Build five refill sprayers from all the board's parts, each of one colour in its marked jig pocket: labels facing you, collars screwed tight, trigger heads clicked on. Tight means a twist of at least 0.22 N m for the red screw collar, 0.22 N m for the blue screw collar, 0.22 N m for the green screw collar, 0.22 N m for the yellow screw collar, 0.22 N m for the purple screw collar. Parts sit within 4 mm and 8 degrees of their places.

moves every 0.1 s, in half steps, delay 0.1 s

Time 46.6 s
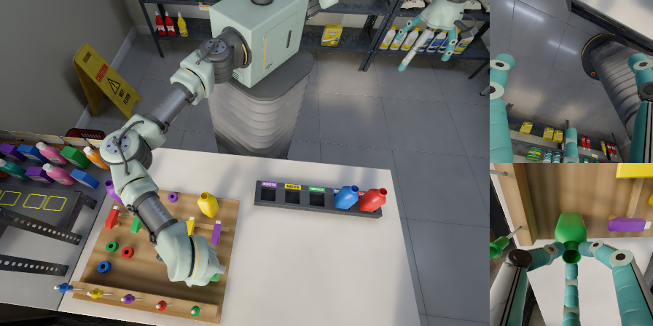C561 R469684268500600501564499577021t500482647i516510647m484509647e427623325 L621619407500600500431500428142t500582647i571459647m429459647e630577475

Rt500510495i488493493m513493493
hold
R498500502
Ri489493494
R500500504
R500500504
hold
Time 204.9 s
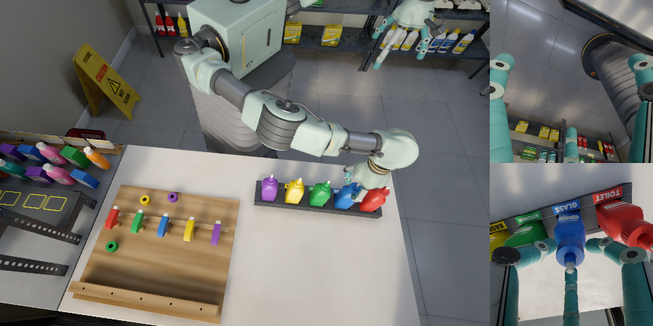C561 R585682327500600500562500421042t500471646i525515646m475514647e515609335 L604620409500600500431500428142t500582647i571459647m429459647e612576478

Rt500505500i496498500m505498500
R496498502498504500500
R496498502498506500500m505497500
R496496502500508500500t500505500i496498500m504498500
R496498502500510500500t500501500i496498500
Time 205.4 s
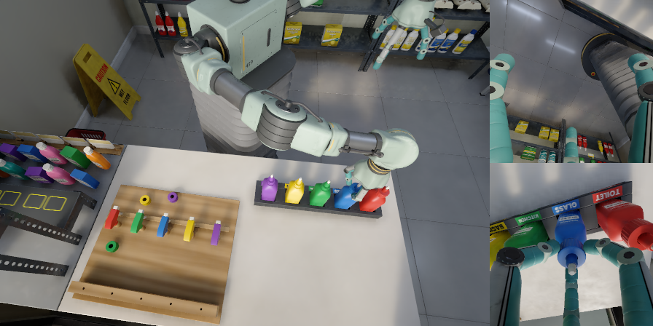C561 R585682327500600499561499420034t500475646i522513646m479512647e515609335 L604620409500600500431500428142t500582647i571459647m429459647e612576478

R496498500500510500500t500507497i491495496m510494495
R496500500500528500500t500515493i482489490m519488489
R496502500500560500500t500521489i474485484m526484483
R496502502500590498500i475486485m525485484
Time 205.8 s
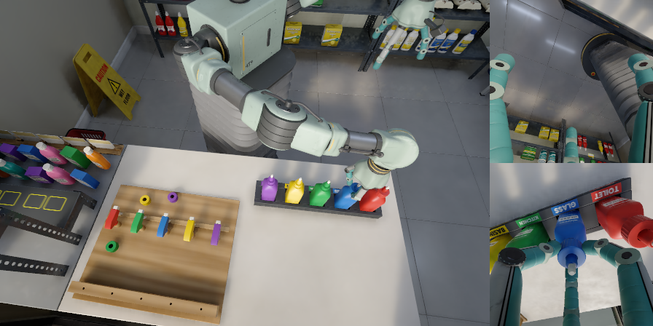C561 R585682327500600499555500417030t500477646i520511646m481511646e515609335 L604620409500600500431500428142t500582647i571459647m429459647e612576478

R496502502500610498500i475487485
R496504502500616498500t500519491
R496502500500618500500m523485485
R496502500500618500500
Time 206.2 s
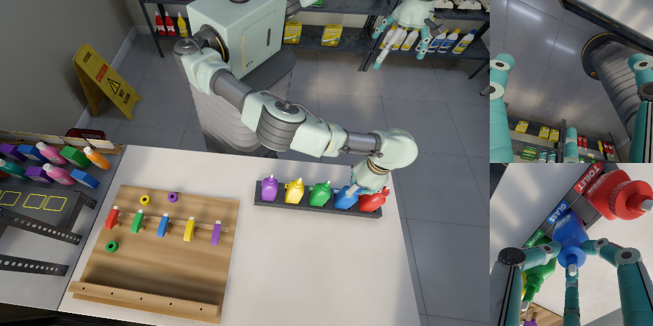C561 R585683327500600499504499400028t500478645i520511646m482511646e515609335 L604620410500600500431500428142t500582647i571459647m429459647e612576478

R498502500500618500500
R498502500500618498500
R496502500500618498500
R496500500500618498500
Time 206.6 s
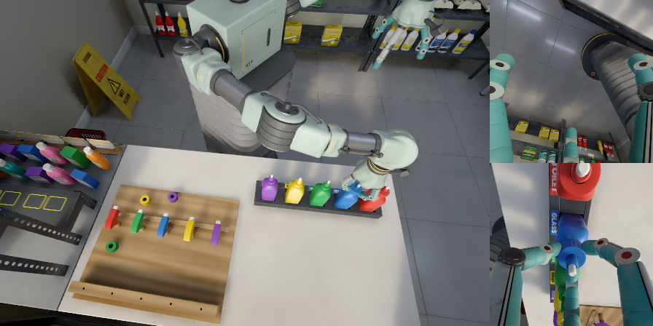C561 R585683327500600499442500419028t500478645i520511646m482511646e515610335 L604620410500600500431500428142t500582647i571459647m429459647e612576478

R496500500500618500500
R496502500500618500500
R496502500500618500500
R496500500500618498500
